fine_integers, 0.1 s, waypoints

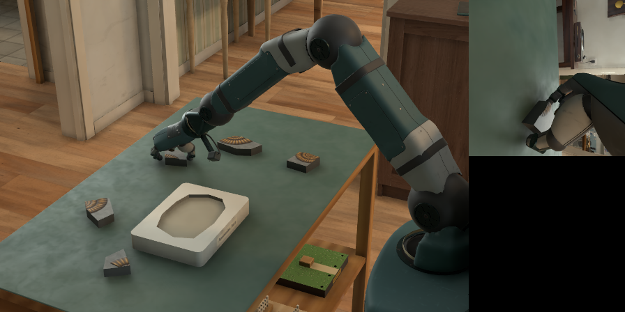R 709 -207 14, 22 -55 -80, 93 38 -1, 37, tips 15 11 125, 15 82 126, 6 44 74. Base. Camera -98 1212 882, 37 -80 -47, -91 -41 -2
70908,-20703,1390,14321,21379,-4807,3656,1499,1130,12463,1504,8201,12579,600,4372,7430,0,0,0

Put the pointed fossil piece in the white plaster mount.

70992,-20756,1681,14275,21520,-4859,3228,1499,1530,12463,1504,7801,12579,630,4342,7487,-39,0,3
